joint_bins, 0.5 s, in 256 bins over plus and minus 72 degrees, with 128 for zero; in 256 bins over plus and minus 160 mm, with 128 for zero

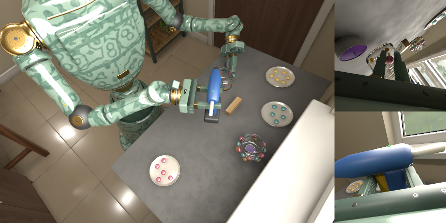R joints 52 3 -68 85 -20 -32 -103, 563 174 1035, 73 68 0, 68 -73 1, 50. L joints -5 23 37 93 113 -97 -103, 395 420 842, 63 -60 -50, 70 14 70, 18. Torso joints 343. Base. Camera 845 -118 1625, -50 19 -84, 57 80 -16

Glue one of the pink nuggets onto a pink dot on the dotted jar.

128 128 128 128 128 128 128 112 128 127 128 129 127 128 129 76 128 128 128 128
